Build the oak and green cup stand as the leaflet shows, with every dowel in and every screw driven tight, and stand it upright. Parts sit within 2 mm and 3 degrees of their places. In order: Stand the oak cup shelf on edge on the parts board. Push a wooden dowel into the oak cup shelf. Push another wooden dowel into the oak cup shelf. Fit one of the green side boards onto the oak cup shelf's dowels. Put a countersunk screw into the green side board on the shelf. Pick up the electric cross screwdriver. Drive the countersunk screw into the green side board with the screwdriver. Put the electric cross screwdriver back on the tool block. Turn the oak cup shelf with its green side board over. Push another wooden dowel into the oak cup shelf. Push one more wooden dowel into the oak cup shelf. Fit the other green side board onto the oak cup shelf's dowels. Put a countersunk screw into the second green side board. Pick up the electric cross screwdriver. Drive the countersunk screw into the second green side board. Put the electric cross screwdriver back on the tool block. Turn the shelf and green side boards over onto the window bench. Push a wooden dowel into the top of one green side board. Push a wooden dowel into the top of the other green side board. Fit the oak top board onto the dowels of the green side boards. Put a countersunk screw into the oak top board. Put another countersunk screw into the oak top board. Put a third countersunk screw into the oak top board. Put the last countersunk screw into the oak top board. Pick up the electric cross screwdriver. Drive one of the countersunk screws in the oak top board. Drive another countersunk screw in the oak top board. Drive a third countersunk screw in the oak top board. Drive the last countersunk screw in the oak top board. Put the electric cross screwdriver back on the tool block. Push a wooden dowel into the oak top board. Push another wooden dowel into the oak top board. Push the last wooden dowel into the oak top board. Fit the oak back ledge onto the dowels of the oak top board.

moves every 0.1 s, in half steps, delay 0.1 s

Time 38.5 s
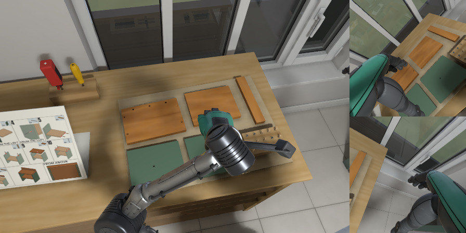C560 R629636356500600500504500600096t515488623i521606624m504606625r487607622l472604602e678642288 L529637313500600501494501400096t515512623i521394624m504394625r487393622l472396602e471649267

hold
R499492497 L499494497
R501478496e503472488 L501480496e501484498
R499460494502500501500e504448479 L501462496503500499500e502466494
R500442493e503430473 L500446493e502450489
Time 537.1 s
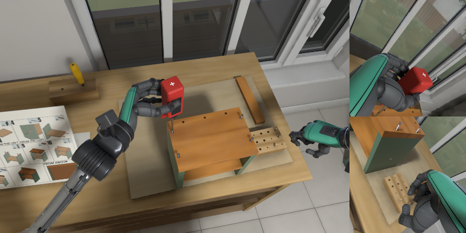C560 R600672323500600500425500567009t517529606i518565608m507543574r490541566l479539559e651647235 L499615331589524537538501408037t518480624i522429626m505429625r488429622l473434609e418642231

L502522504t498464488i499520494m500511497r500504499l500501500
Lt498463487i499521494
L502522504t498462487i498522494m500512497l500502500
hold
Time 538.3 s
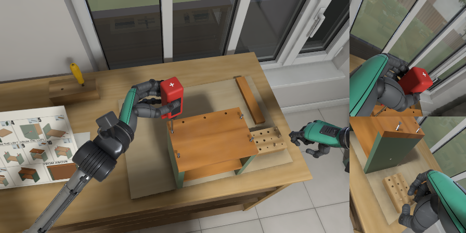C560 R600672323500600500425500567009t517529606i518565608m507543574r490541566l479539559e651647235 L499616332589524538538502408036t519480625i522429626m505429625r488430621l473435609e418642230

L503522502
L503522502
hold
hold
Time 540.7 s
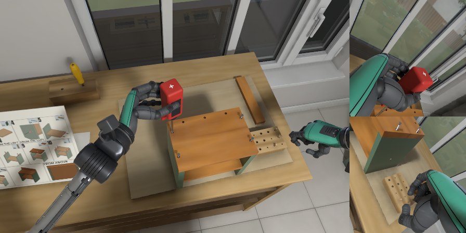C560 R600672323500600500425500567009t517529606i518565608m507543574r490541566l479539559e651647235 L499618331589524538539503408036t520480625i521429625m505429625r488430621l473435609e417642229

hold
L504528505
hold
L504528505
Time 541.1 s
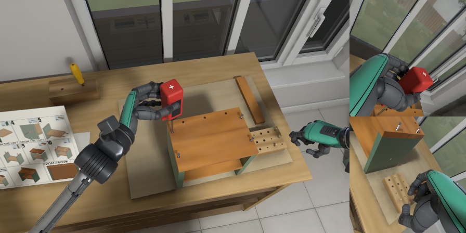C560 R600672323500600500425500567009t517529606i518565608m507543574r490541566l479539559e651647235 L499618331589524538539503408036t520480625i521429625m505429625r488430621l473435609e417642229

hold
L506528506
L506530506
hold
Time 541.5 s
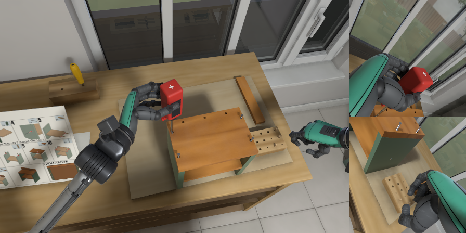C560 R600672323500600500425500567009t517529606i518565608m507543574r490541566l479539559e651647235 L499618331589524538539503408036t520480625i521429625m505429625r488430621l473435609e417642229

hold
hold
L505530503
hold
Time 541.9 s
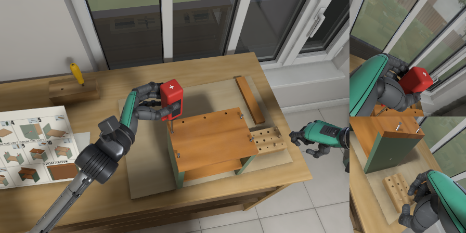C560 R600672323500600500425500567009t517529606i518565608m507543574r490541566l479539559e651647235 L499618332589524539539503408036t520480625i521429625m505429625r488430621l473435609e417642229

hold
L504530505
hold
hold
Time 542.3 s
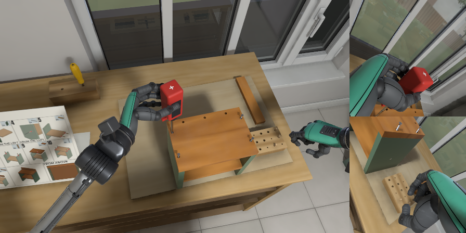C560 R600672323500600500425500567009t517529606i518565608m507543574r490541566l479539559e651647235 L499618331589524539539503408036t520480625i521429625m505430625r488430621l473436609e417642228

L506530506
hold
hold
L505530503
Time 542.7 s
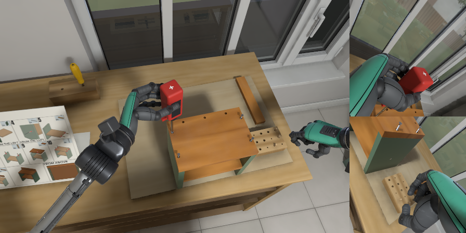C560 R600672323500600500425500567009t517529606i518565608m507543574r490541566l479539559e651647235 L499619332589524539539503408036t520480625i521429625m505430625r488431621l473436609e417642229

L505530503
hold
L506532506
hold
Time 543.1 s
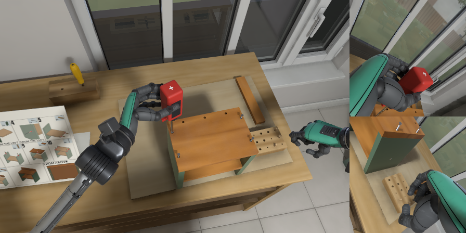C560 R600672323500600500425500567009t517529606i518565608m507543574r490541566l479539559e651647235 L499619331589524539539503408036t520480625i521429625m505430625r488431621l473436609e417642228

hold
hold
L507532504
hold
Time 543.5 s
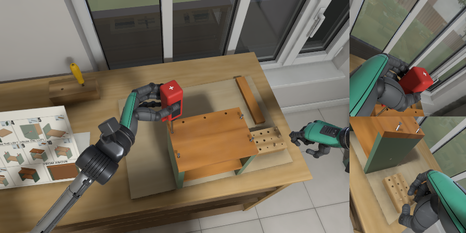C560 R600672323500600500425500567009t517529606i518565608m507543574r490541566l479539559e651647235 L499619331589524539539503408036t520480625i521429625m505430625r488431621l473436609e417642228

L504532505
L504532505
L506532506
hold
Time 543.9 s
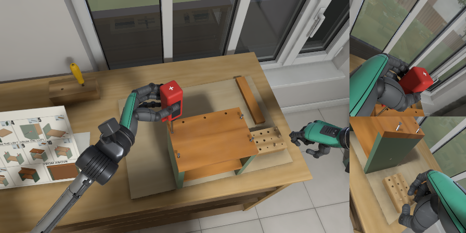C560 R600672323500600500425500567009t517529606i518565608m507543574r490541566l479539559e651647235 L499619331589524539539503408036t520480625i521429625m505430625r488431621l473436609e417642228

hold
hold
hold
hold
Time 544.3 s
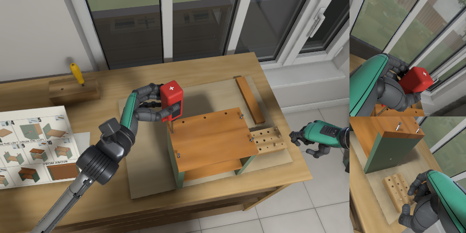C560 R600672323500600500425500567009t517529606i518565608m507543574r490541566l479539559e651647235 L499619331589524539539503408036t520480625i521429625m505430625r488431621l473436609e417642228

hold
hold
hold
hold
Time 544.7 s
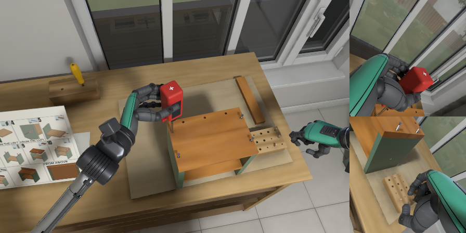C560 R600672323500600500425500567009t517529606i518565608m507543574r490541566l479539559e651647235 L499620331589524539539503408036t520480625i521429625m505430625r488431621l473436609e417642228

hold
hold
hold
hold
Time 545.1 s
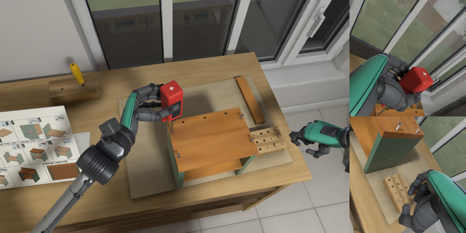C560 R600672323500600500425500567009t517529606i518565608m507543574r490541566l479539559e651647235 L499620332589524539539503408036t520480625i521429625m505430625r488431621l473436609e417642228

hold
hold
hold
hold
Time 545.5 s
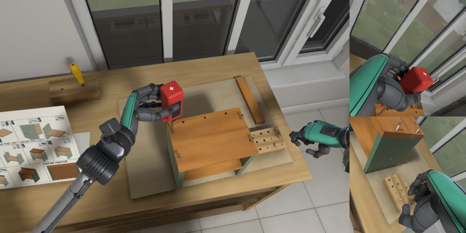C560 R600672323500600500425500567009t517529606i518565608m507543574r490541566l479539559e651647235 L499620332589524539539503408036t520480625i521429625m505430625r488431621l473436609e417642228

hold
hold
hold
hold
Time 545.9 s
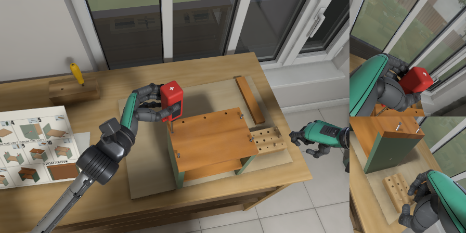C560 R600672323500600500425500567009t517529606i518565608m507543574r490541566l479539559e651647235 L499620332589524539539503408036t520480625i521429625m505430625r488431621l473436609e417642228

hold
hold
L503512502
L500498500t500458483i499524493m499512497
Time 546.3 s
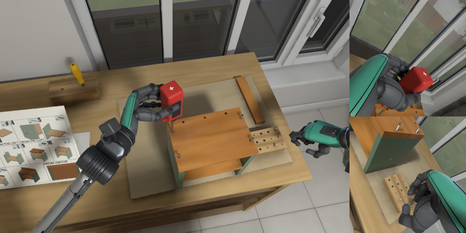C560 R600672323500600500425500567009t517529606i518565608m507543574r490541566l479539559e651647235 L499620332589524539539503408036t521480625i521429625m505430625r488431621l473436609e417642228

L500486500t499465488i499520494m499510497r500503500
L501476498t500471491i499517496m500509498
L502468497t501474493i499515497m500509498
L501466496t502477494i500514497m500508498
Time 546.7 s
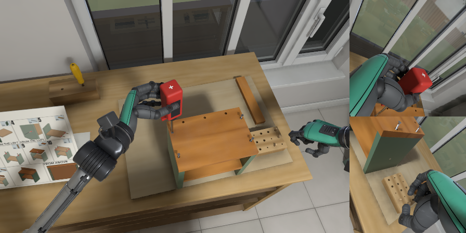C560 R600672324500600500425500567009t517529606i518565608m507543574r490541566l479539559e651647235 L499618332589526537538500408036t517480625i521429626m504429625r487430622l472435609e417642230

L499478497t501479495i500513497
Lt501480496m501507498
L500498500t501481496i499512497l500499500
Lt501481496i500511497m500506498
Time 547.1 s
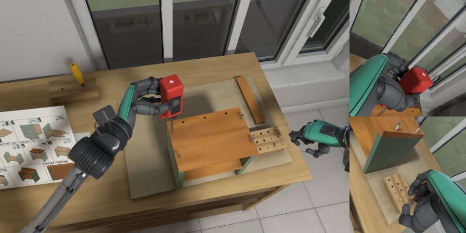C560 R600672323500600500425500567009t517529606i518565608m507543574r490541566l479539559e651647235 L499613331590525537538500407037t518481625i521429626m504429626r487430622l472435609e418641231

L503496492500502500500t501481496i500510498
L509482461503512499500t501482496
L517466427507522500500l500501500
L522462412509526501500t502482497
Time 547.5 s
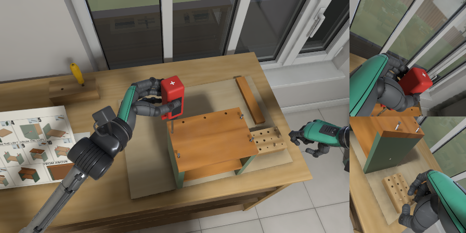C560 R600672324500600500425500567009t517529606i518565608m507543574r490541566l479539559e651647235 L500612329591525534535500406037t518481625i521429626m504430626r487431622l472434609e417641230

L522472419507524500500
L513498447504518501500r500502499
L506520476l500499500
L502522494
